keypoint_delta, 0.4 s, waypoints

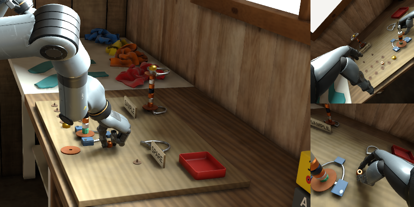R -91 594 1394, -18 94 29, 95 8 32, 6, tips 17 30 123, 25 60 125, 6 44 66, -13 42 59. L -341 389 1656, -1 100 0, -97 -1 -23, 96, tips 17 13 122, 29 -106 123, 6 -107 125, -18 -107 121. Base. Camera 630, 2 32 95, 100 -7 0

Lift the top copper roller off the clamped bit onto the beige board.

R500499500505501502495500498t500501499i500499500m500500499r500500500 L500500500500500501500499501 B500500500
